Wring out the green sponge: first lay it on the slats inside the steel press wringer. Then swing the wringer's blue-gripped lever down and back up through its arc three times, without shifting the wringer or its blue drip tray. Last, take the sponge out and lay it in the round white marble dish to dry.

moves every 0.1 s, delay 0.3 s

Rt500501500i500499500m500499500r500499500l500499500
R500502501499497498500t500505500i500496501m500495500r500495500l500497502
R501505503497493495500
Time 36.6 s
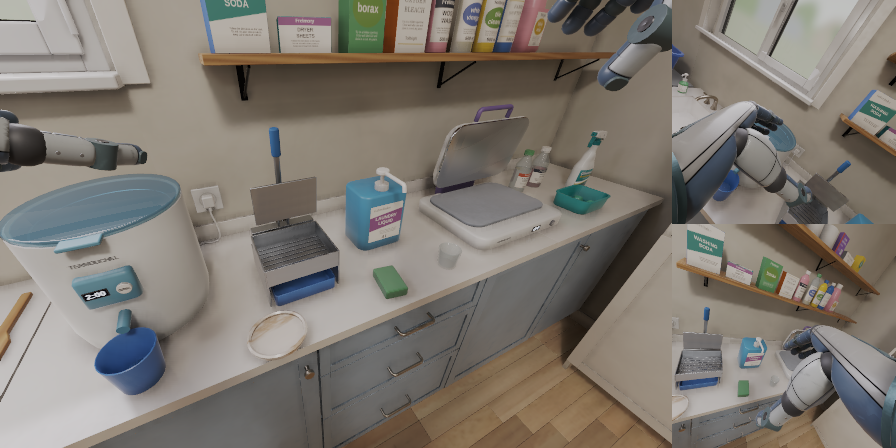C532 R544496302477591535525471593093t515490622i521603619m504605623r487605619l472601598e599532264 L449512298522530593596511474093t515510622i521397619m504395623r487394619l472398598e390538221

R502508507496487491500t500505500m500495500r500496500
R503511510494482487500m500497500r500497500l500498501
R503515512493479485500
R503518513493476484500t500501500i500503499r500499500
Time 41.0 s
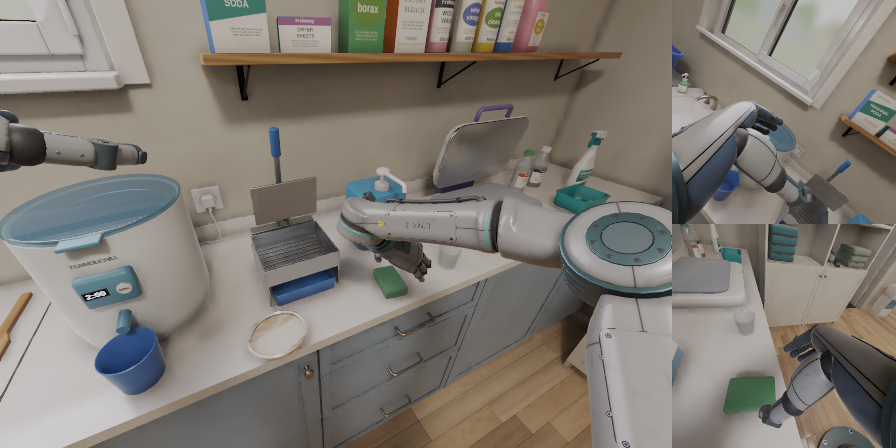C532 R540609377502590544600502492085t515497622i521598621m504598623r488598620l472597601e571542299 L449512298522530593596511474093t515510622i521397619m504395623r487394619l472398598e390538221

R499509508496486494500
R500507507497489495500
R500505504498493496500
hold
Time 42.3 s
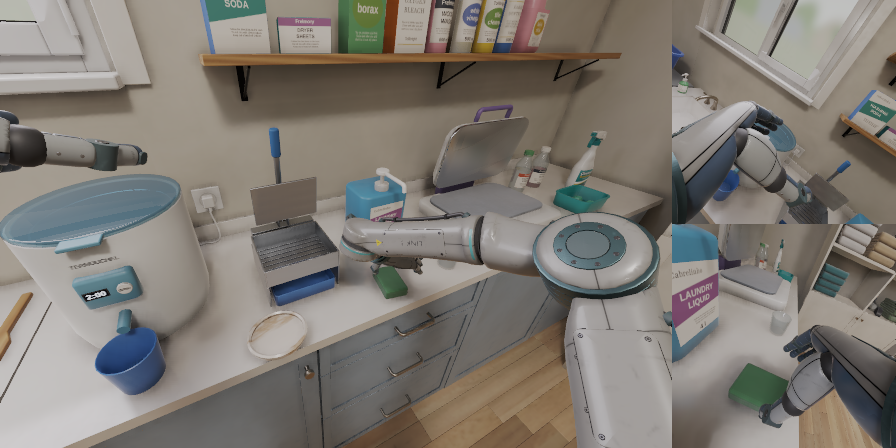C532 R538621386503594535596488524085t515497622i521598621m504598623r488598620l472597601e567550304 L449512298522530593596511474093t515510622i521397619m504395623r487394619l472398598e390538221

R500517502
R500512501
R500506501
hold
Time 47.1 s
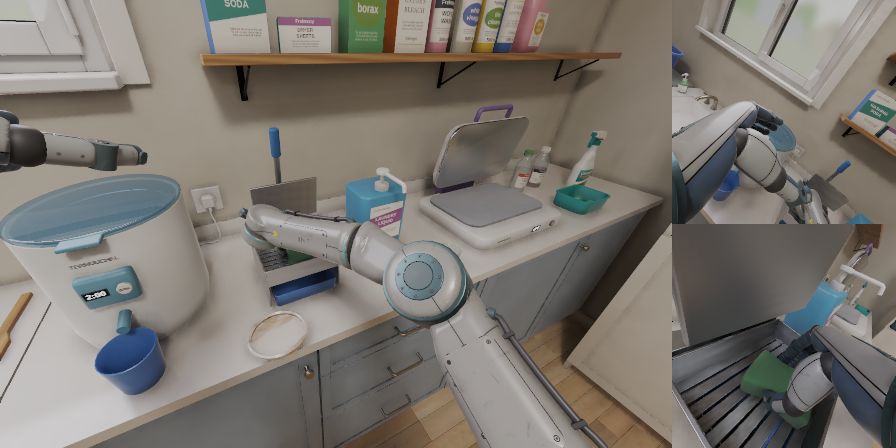C532 R473614396484594531569488572045t517513622i521574623m503572623r487569620l473568608e529559306 L449512298522530593596511474093t515510622i521397619m504395623r487394619l472398598e390538221

hold
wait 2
Rt498502500i500499500m501500500r500500499l500502500
Rt498497500i500507500m500508501r500509500l499511499
Rt498492499i500515499m500516500r500517500l499520497
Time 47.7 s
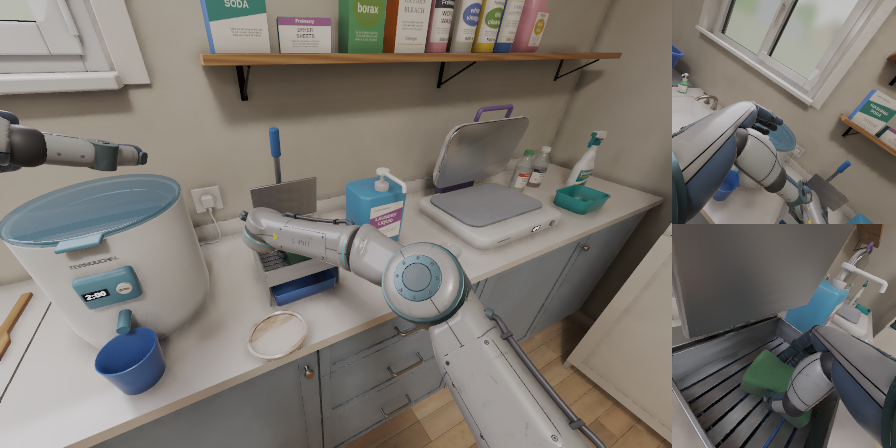C532 R473614396484594531568488572045t517513623i521575623m504572623r487569620l472569608e529560306 L449512298522530593596511474093t515510622i521397619m504395623r487394619l472398598e390538221

Rt498491499i500515499m500516500r500520500l500515497
Rt498493499i500511499m500513499r501517499l501512497
Rt499497500i500504499m500506499r501508499l500507498
Ri500501500
Rt500501500r500499500l500502499
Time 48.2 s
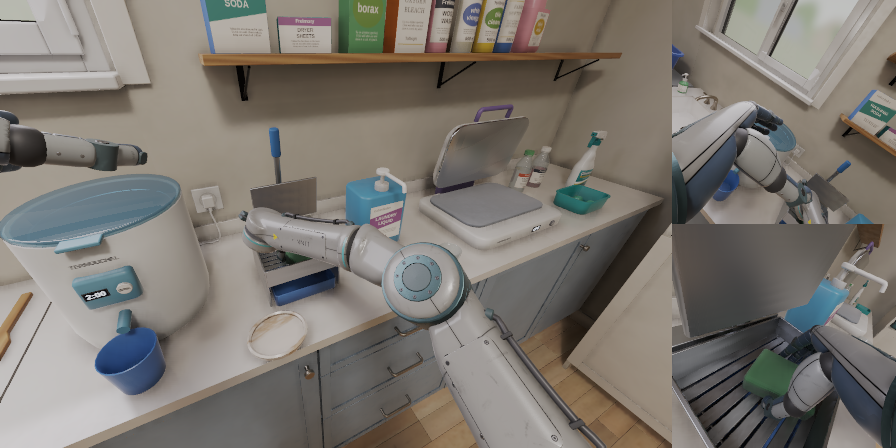C532 R473614396484594531569488572070t515504622i521590623m504589623r487588620l472587605e529560306 L449512298522530593596511474093t515510622i521397619m504395623r487394619l472398598e390538221

R501493500
R501480499
R503468494
R506460486
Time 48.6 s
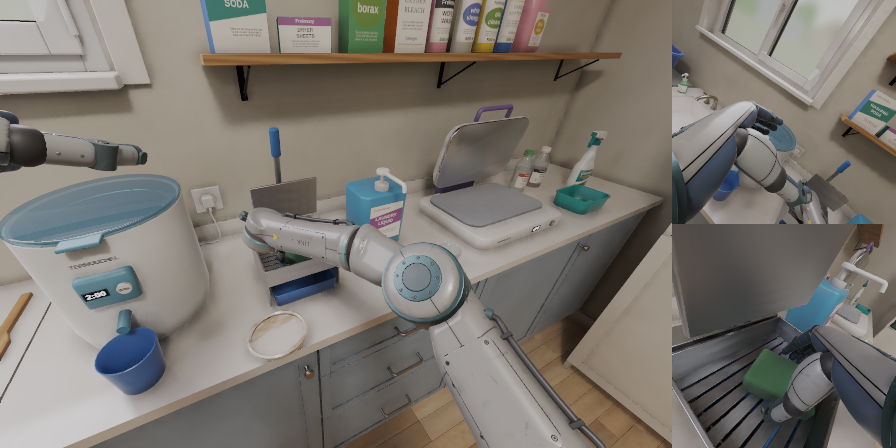C532 R473613396484594531568488572074t515503622i521592622m504593623r488593619l472592603e529559306 L449512298522530593596511474093t515510622i521397619m504395623r487394619l472398598e390538221

R509455482502497499500e523470493
R508455483504492497500
R506456486506488495500
R504459490506486494500
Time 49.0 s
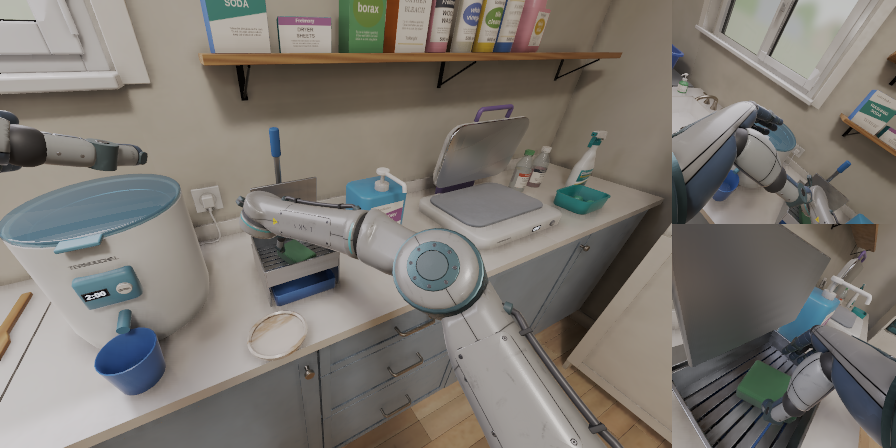C532 R475599392484593532568487572074t515503622i521592622m504593623r488593619l472592603e535549303 L449512298522530593596511474093t515510622i521397619m504395623r487394619l472398598e390538221

R503459491507485494500
R503460492507485494500
R503461493507485494500
R502462496507485494500
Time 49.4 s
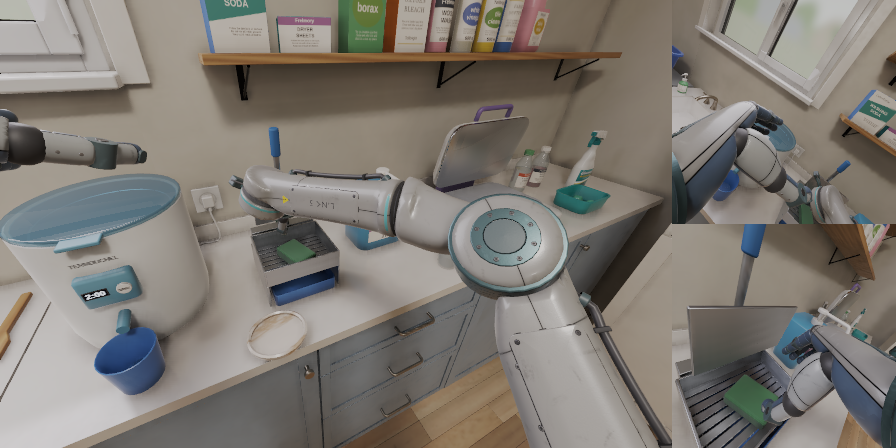C532 R477578386484591538550474583074t515503622i521592622m504593623r488593619l472592603e546537299 L449512298522530593596511474093t515510622i521397619m504395623r487394619l472398598e390538221

R500463499508485494500
R498465502508485494500
R496467506507485494500
R495469510507485494500
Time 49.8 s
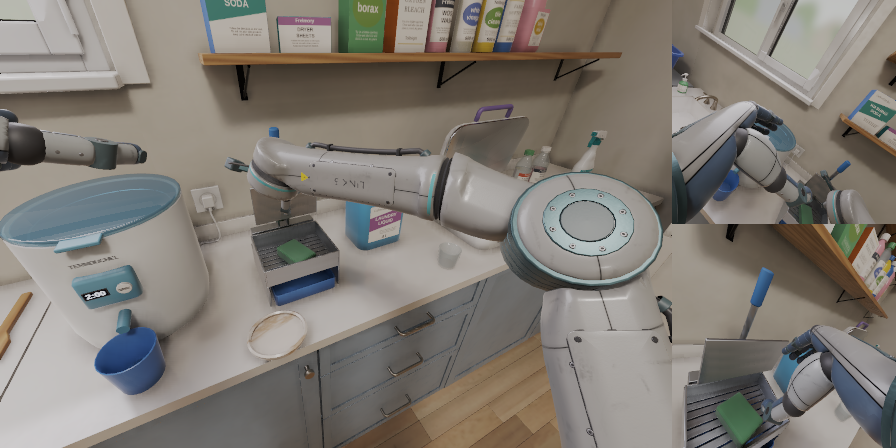C532 R478563385484588544530462588074t515503622i521592622m504593623r488593619l472592603e554532294 L449512298522530593596511474093t515510622i521397619m504395623r487394619l472398598e390538221

R493470514508485494500
R492473518508485495500
R490474521508485495500
R488477523507486495500
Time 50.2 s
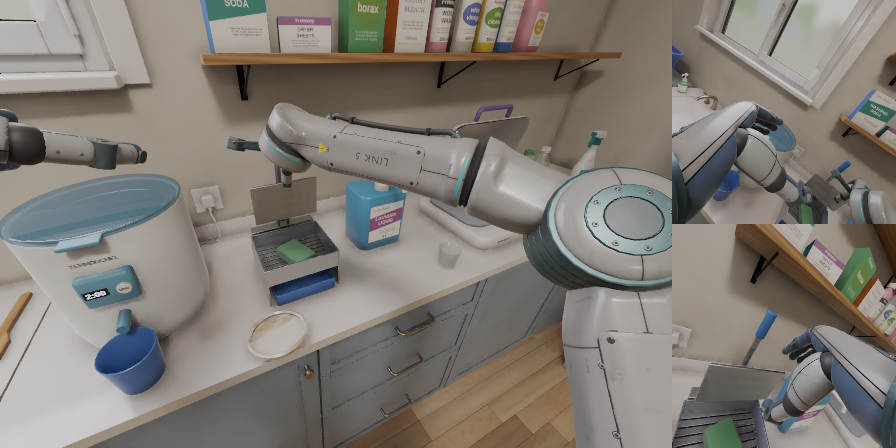C532 R476547389481584551502449586074t515503622i521592622m504593623r488593619l472592603e557532294 L449512298522530593596511474093t515510622i521397619m504395623r487394619l472398598e390538221

R487479524507487495500
R488482524507488495500
R490486522506490496500
R491488518505492497500
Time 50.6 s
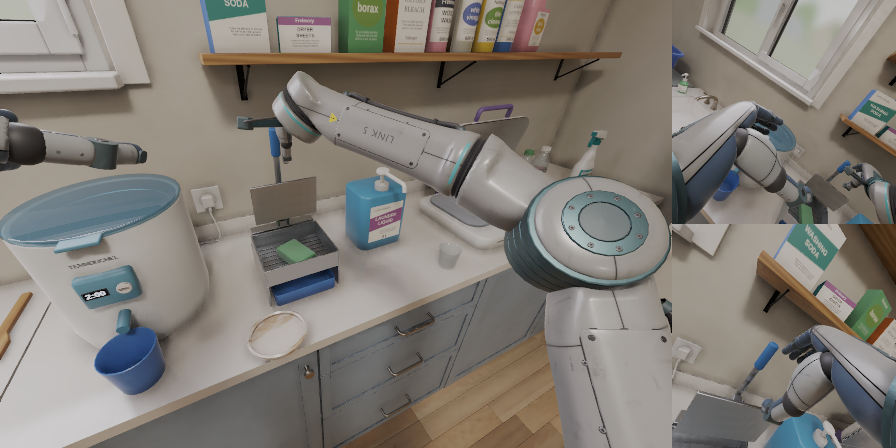C532 R471537397477581554482442579074t515503622i521592622m504593623r488593619l472592603e551537298 L449512298522530593596511474093t515510622i521397619m504395623r487394619l472398598e390538221

R494492512503494498500
hold
R500499501
hold
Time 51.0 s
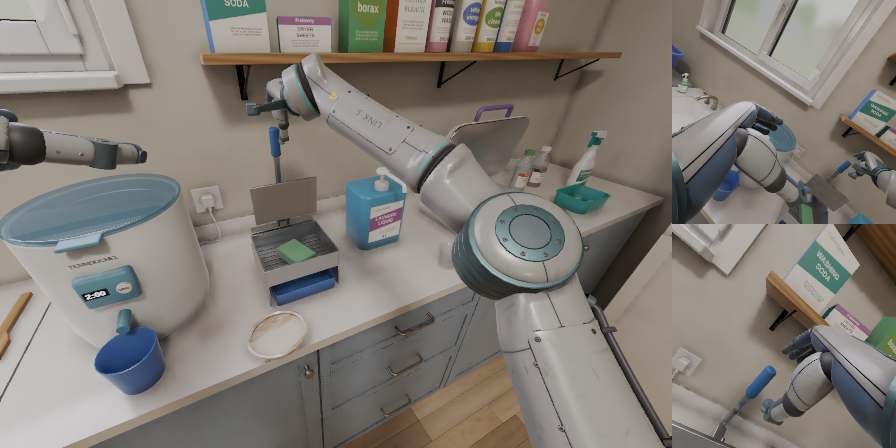C532 R467531406473578556466438571074t515503622i521592622m504593623r488593619l472592603e541542301 L449512298522530593596511474093t515510622i521397619m504395623r487394619l472398598e390538221

hold
R497509506t500511500i500488501m500487500r500488500l500490503
R494517512
R492520514t500510500i500487500m500488500r500489500l500491503
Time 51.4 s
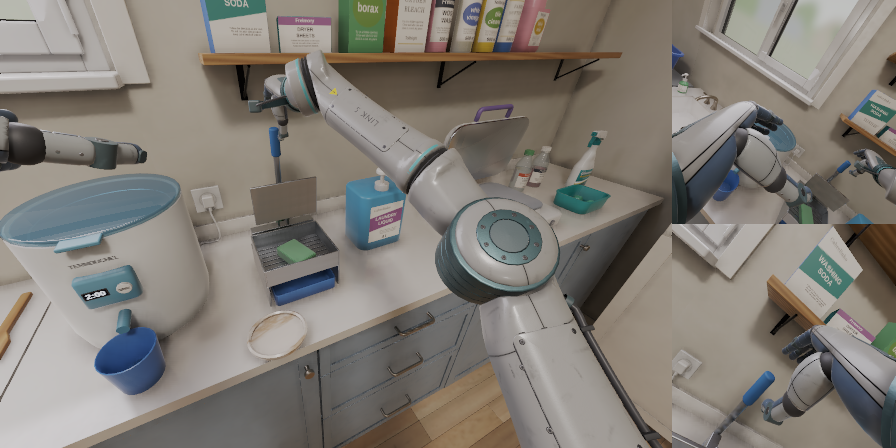C532 R467530406473578556466437570074t515503622i521592622m504593623r488593619l472592603e540542301 L449512298522530593596511474093t515510622i521397619m504395623r487394619l472398598e390538221

R492519513t500506500i500491500m500490500r500489500l501493502
R494515511t500504500i500497500m500495500r500495500l501492502
R496511508501500500500t500505500i500496500m500495500r500495500l500496501
R498506504t500501500m501500500l500497500
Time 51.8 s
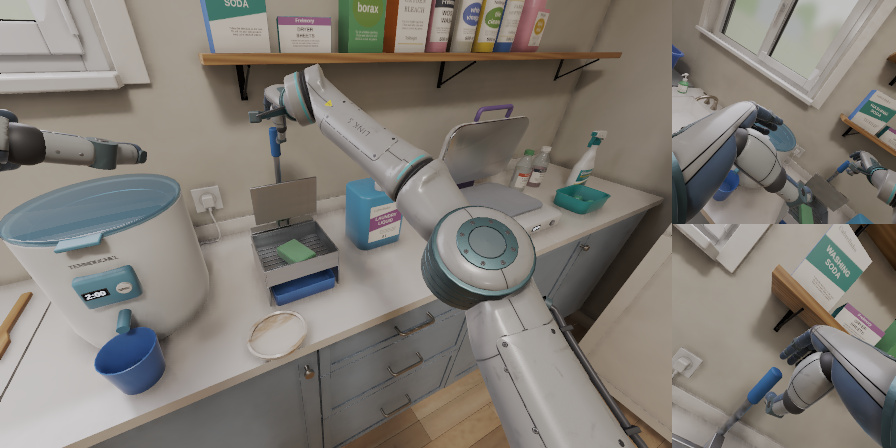C532 R464538412473578556466438571047t515515622i521577623m504577623r488578620l472581607e534548303 L449512298522530593596511474093t515510622i521397619m504395623r487394619l472398598e390538221

Rt501504499i500492499m500497500
R500500500t500501500i500499500m500499500l500499500
Rt501506499i500497500m500498500
Rt501515497i500493499m500496499
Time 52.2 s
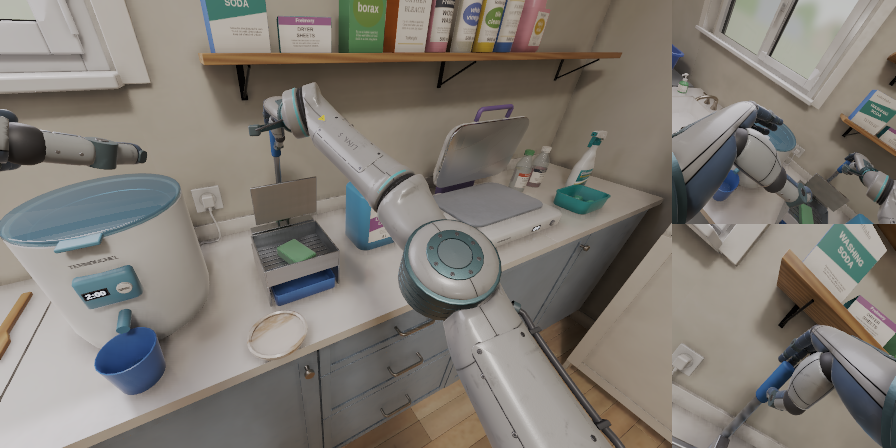C532 R463541414473578557466437570040t515519622i521573623m504574623r488574620l472576607e531550303 L449512298522530593596511474093t515510622i521397619m504395623r487394619l472398598e390538221

R500500499t500503500i500499500m500499500
R503500494t499497501i500504500m500502500
R506501488501500501500t499494502
R512504479i500504500
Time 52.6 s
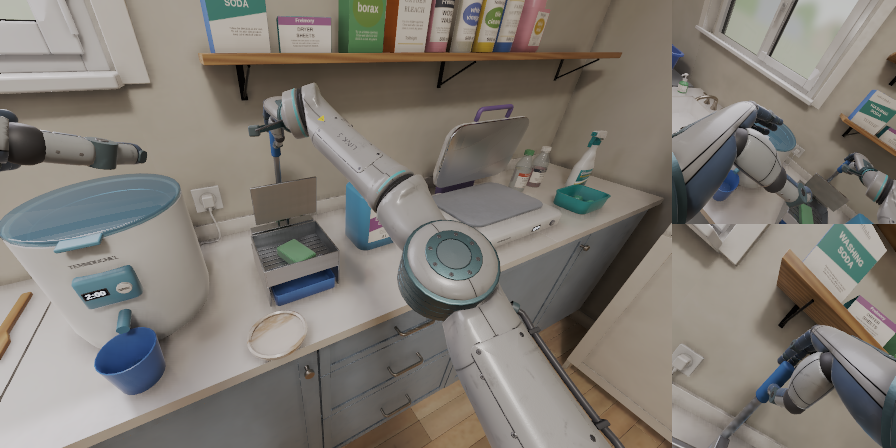C532 R463541414473578557466437570026t516528620i521568623m504570622r488573620l472575607e531550303 L449512298522530593596511474093t515510622i521397619m504395623r487394619l472398598e390538221

R515508471501500501500
R517512465502500501500m500499500e555487492
R518517460502499502500i500499500
R518521460502499502500
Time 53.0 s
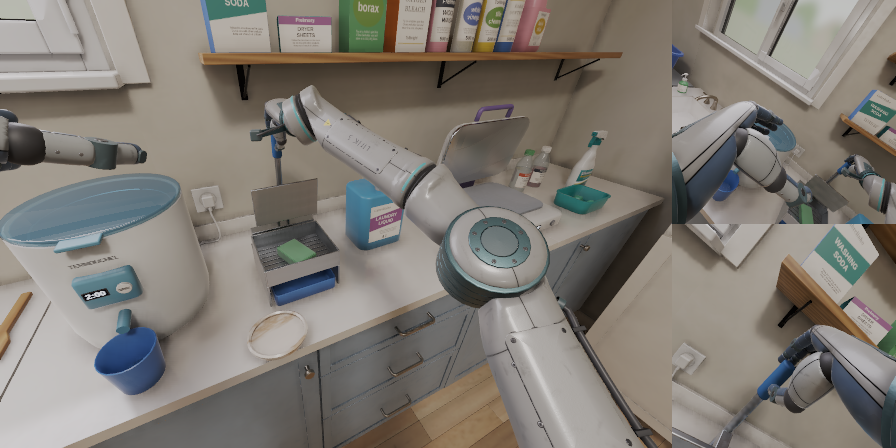C532 R467543405473576559467435569037t515522622i521575623m504574623r488573620l472575607e550543302 L449512298522530593596511474093t515510622i521397619m504395623r487394619l472398598e390538221

R517525461i500498500
R516528463501500501500
R515531465502500501500i500498500
R514535468502499501500i500499500m500499500e530516495
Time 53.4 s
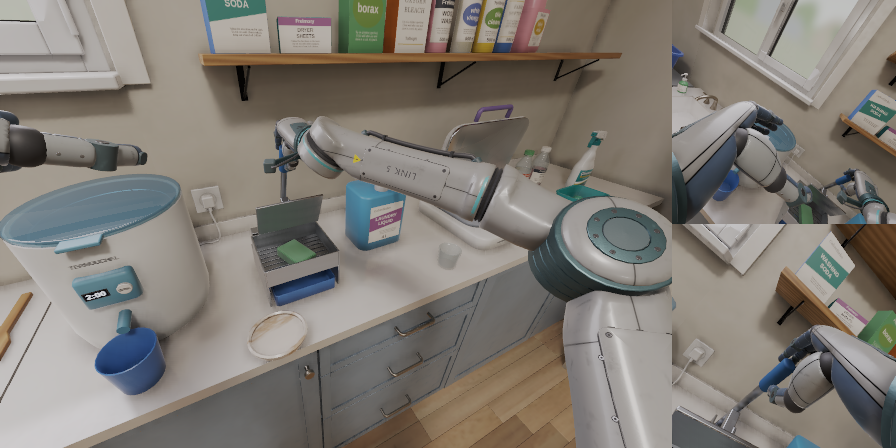C532 R474550391471573562469431566037t515522622i521574623m504573623r488573620l472575607e572541297 L449512298522530593596511474093t515510622i521397619m504395623r487394619l472398598e389538221

R513537472502499501500e526520497
R512541474502500501500e522520497
R510541477502500500500e516519499
R508541481502500500500
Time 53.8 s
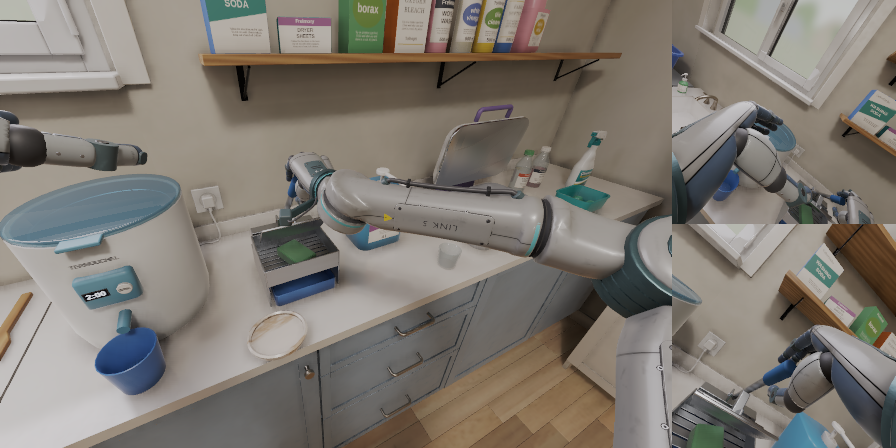C532 R481563376469570565470428563036t515522622i521572623m504573623r488573620l472575607e586548294 L449512298522530593596511474093t515510622i521397619m504395623r487394619l472398598e390538221

R506537486501500501500
R505535490501500501500
R504531493
R502526495501500500500
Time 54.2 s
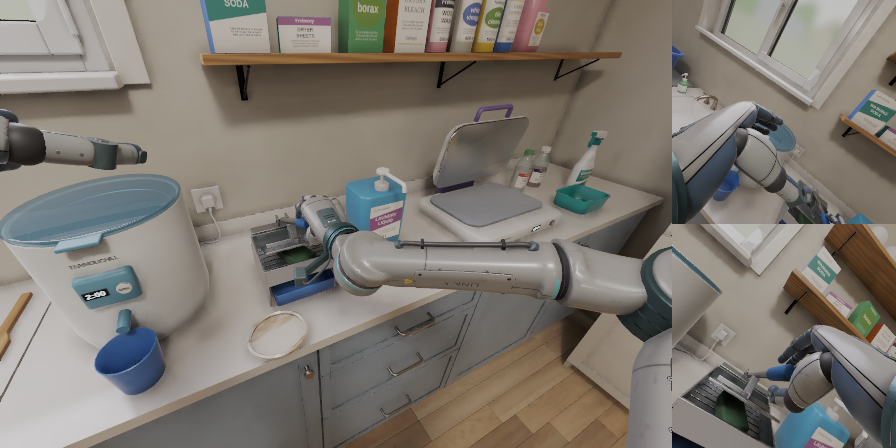C532 R486582366468566567471425560036t515522622i521572623m504573623r488573620l472575607e592555294 L449512298522530593596511474093t515510622i521397619m504395623r487394619l472398598e390538221

R501522497
R501519499500500500500m501495500
R500514500i499497500m501493499
R499511502i499495500
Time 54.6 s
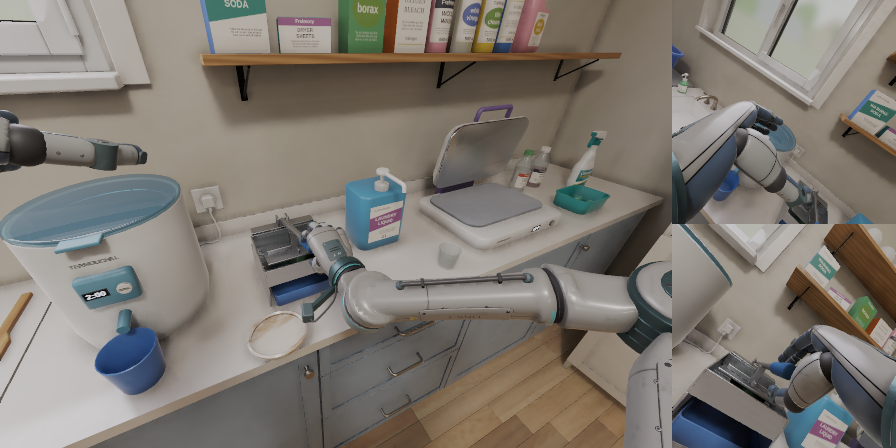C532 R487591364467564569472423558039t515522622i521575623m503577623r488573620l472575607e593560295 L449512298522530593596511474093t515510622i521397619m504395623r487394619l472398598e389538222

Rm501490498
Ri499494499m501489498
Ri499494499m501488498
R499506502i499493499m501488498
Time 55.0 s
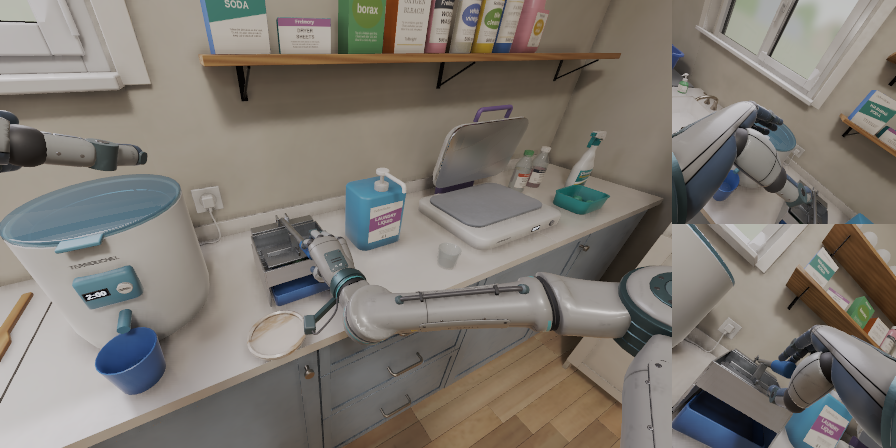C532 R487593363466563570473422557039t515522622i521575623m503578623r488573620l472575607e593561296 L449512298522530593596511474093t515510622i521397619m504395623r487394619l472398598e389538222

R499498503m501487498
R498488505497500498500
R496474509496500498500m501488498e498488497
R494462512496500498500i500497500m501491498e496484497
R492455515497500499500i500501500m501497498e491481498
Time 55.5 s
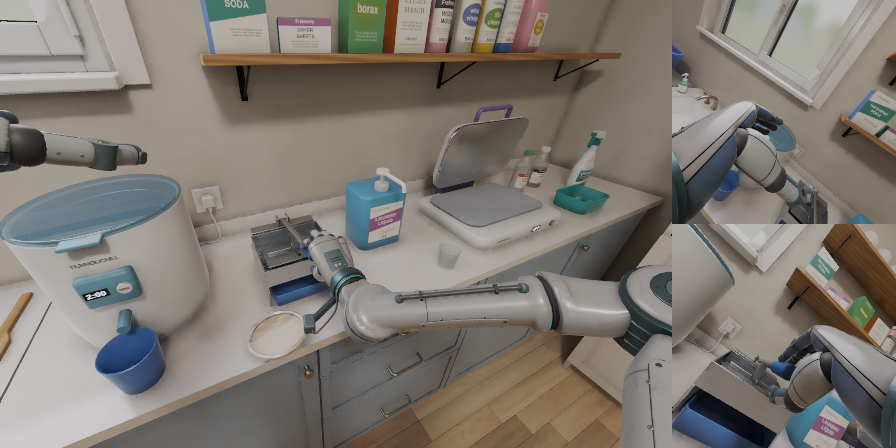C532 R487592364467564570472423557035t515522622i521572623m504573623r488573620l472575607e592559295 L449512298522530593596511474093t515510622i521397619m504395623r487394619l472398598e390538221

R491454518498500499500i501504501m500506501
R490456522498500499500t501505499m499509502
R488459526497500499500
R487462528497500499500t500508499i500501500
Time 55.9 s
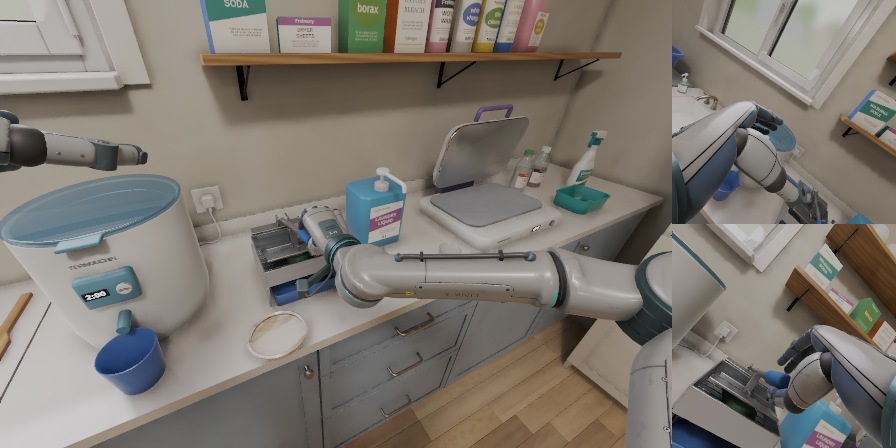C532 R484574370468568566470427562035t515518623i521570623m505565621r488573620l472575607e589551294 L449512298522530593596511474093t515510622i521397619m504395623r487394619l472398598e390538221

R486464531498500498500t500508498e472485506
R484468534498500498500t500508498e468489508
R483472537498501499500t500508498e464492509
R483476538498501499500e460496510
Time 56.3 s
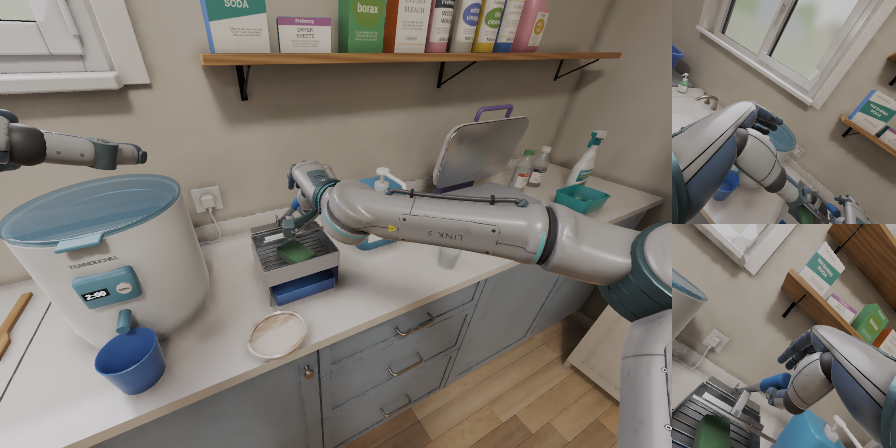C532 R479559380470572563469430565038t515519623i521572623m504572623r488573620l472575607e578543296 L449512298522530593596511474093t515510622i521397619m504395623r487394619l472398598e390538221

R482479540498500499500e455501512
R482482541498500499500e451507512
R483486540
R485491534499501500500
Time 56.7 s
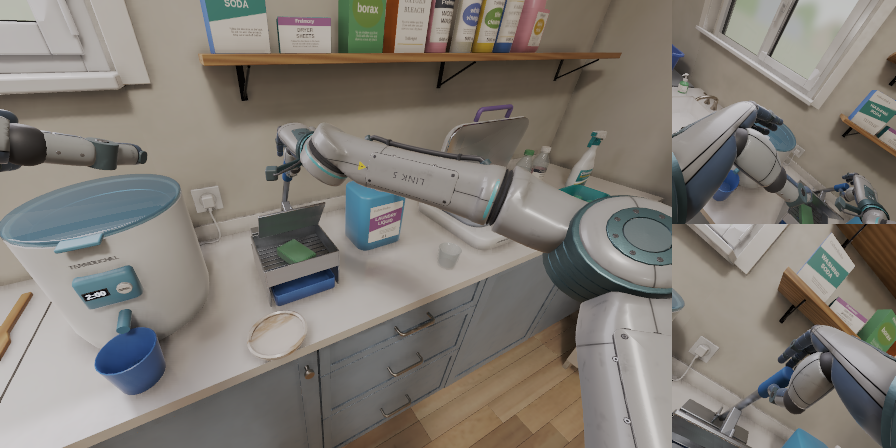C532 R470546398472576559467435568033t515524621i521573623m504572623r488573620l472575607e561541300 L449512298521530593596511474093t515510622i521397619m504395623r487394619l472398598e390538221

R489494527t500502500
R494496519500501499500
R498498511t499501501
R502500500
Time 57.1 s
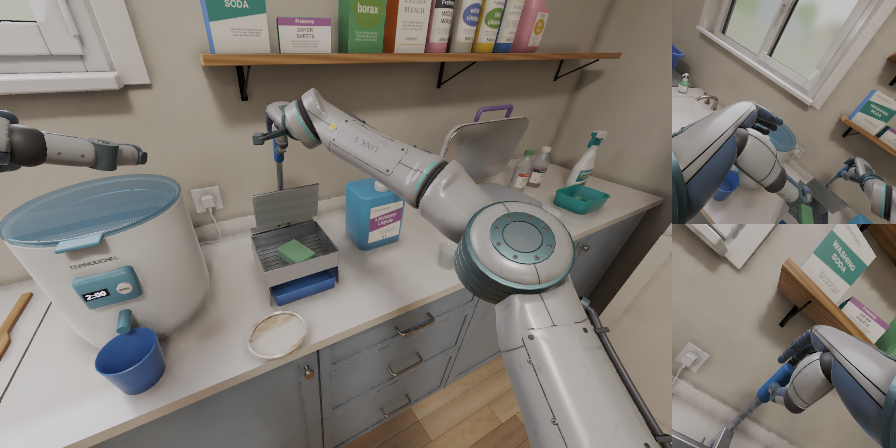C532 R463542411472578556466437570032t515525621i521573623m504572623r488573620l472575607e538547304 L449512298521530593596511474093t515510622i521397619m504395623r487394619l472398598e390538221

R507501491502501501500
R512504481502500502500t500499500
R515507472502499501500t500497500
R517511465502500501500
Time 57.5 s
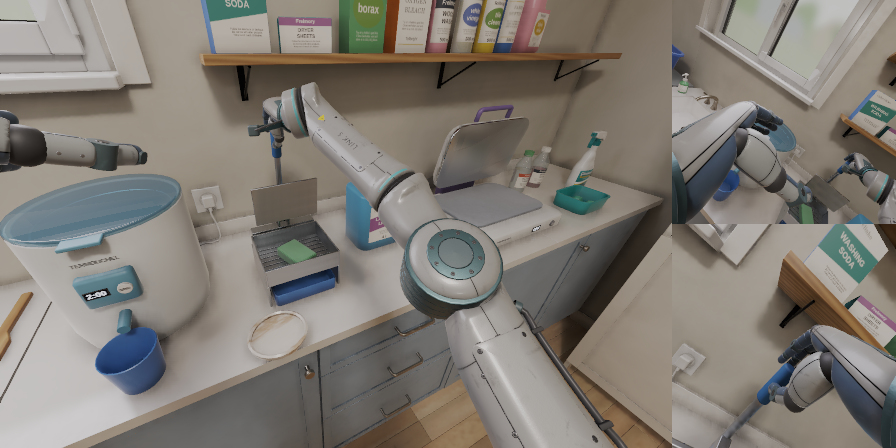C532 R464541412473577557467437570032t515526622i521573623m504573623r488573620l472575607e538547303 L449512298522530593596511474093t515510622i521397619m504395623r487394619l472398598e390538221

R519516460502500501500
R519521460502500501500i500498500e549495487
R519525461501500502500i500498499
R517528464501499502500
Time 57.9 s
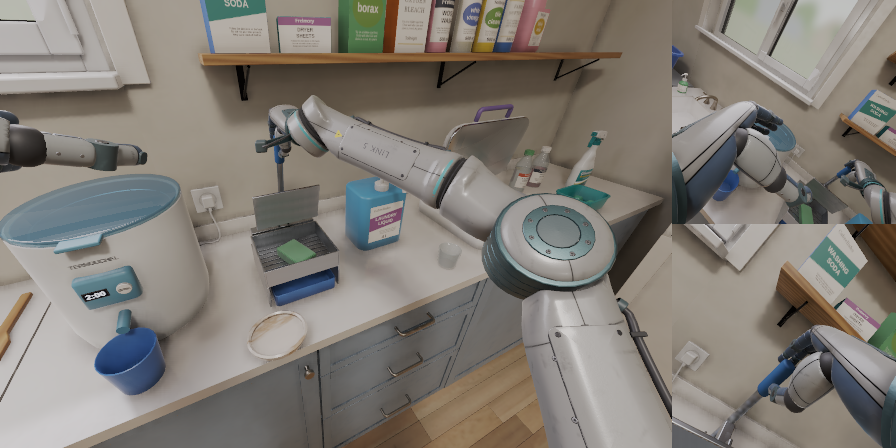C532 R470545400472575560468434567035t514523622i521574623m504573623r488573620l472575607e561539299 L449512298522530593596511474093t515510622i521397619m504395623r487394619l472398598e390538221

R516531466502499501500
R515534468502500501500
R514536471502500501500i500501501
R512540474502500500500e522519498
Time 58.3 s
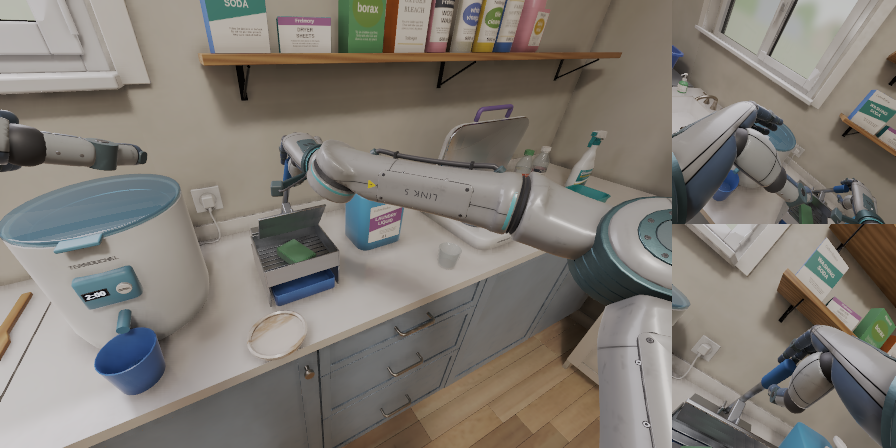C532 R478556383469572563469430565034t514523622i521572622m504573623r488573620l472575607e579541294 L449512298522530593596511474093t515510622i521397619m504395623r487394619l472398598e389538221

R511541477502500500500e518521501
R509540482502500501500
R507538485502500501500
R505535489502500501500
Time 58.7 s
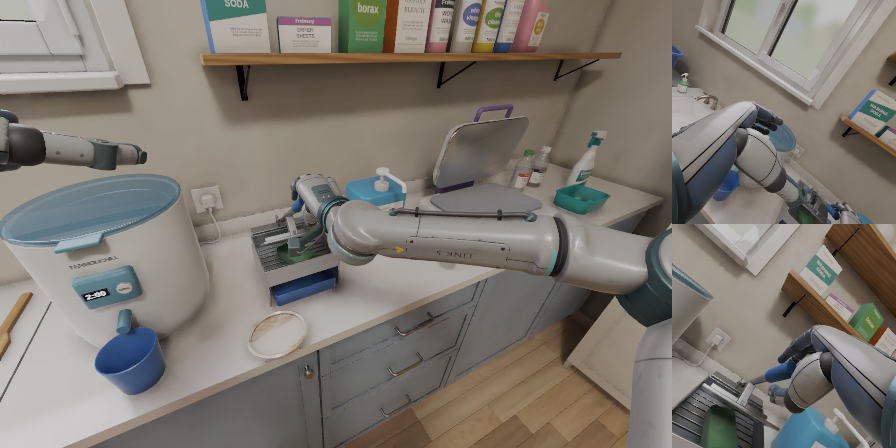C532 R483572371468568566470427562035t514523622i521573623m504573623r488573620l472575607e589549293 L449512298522530593596511474093t515510622i521397619m504395623r487394619l472398598e390538221

R503531492
R503527495501501500500
R502523497m501497499
R500519500500500500500i499498499m501495499
